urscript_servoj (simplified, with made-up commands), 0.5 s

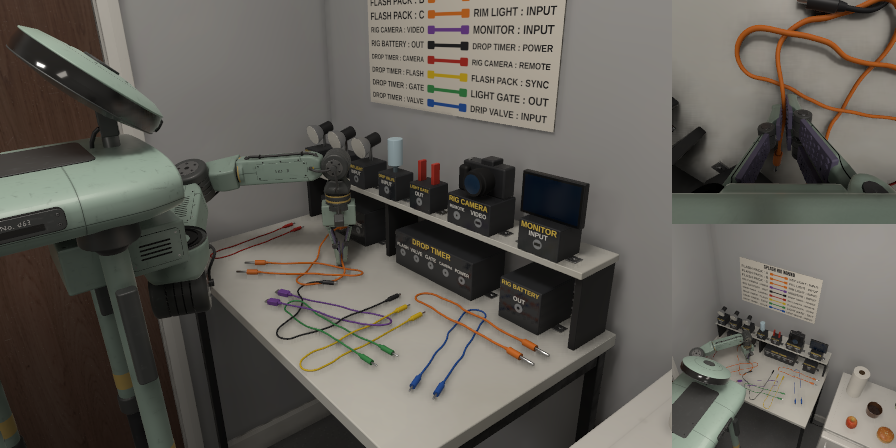R joints -69 107 81 108 -109 -93 -97, 673 94 28, 0 0 -100, -83 56 0, 3. Torso joints 573. Base. Camera -27 -970 630, 50 78 -37, 83 -56 -6
servoj([-1.2004, 1.8695, 1.4088, 1.8911, -1.9053, -1.6236, -1.6985])
rq_move(248)
set_torso([0.573])
set_base([0.000, 0.000, 0.0000])

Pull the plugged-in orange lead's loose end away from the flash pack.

servoj([-1.1985, 1.8622, 1.4146, 1.8993, -1.8988, -1.6176, -1.7051])
rq_move(254)
